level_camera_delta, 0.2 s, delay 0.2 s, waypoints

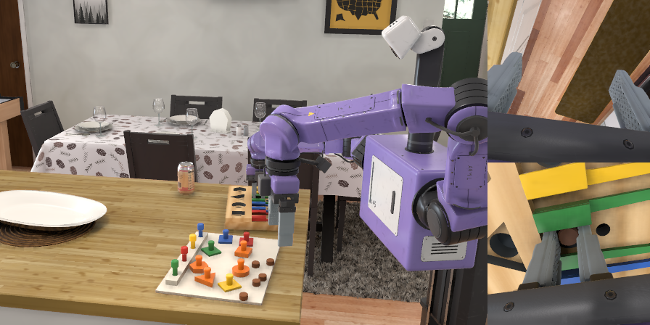R 67 713 1903, 0 100 0, 100 0 -2, 22. L 82 453 1030, 0 100 0, 13 0 -99, 94. Base. Camera 757, 1 29 96, 100 -2 0

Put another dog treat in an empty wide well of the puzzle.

R500500500499500500505 L500500500 B500500500
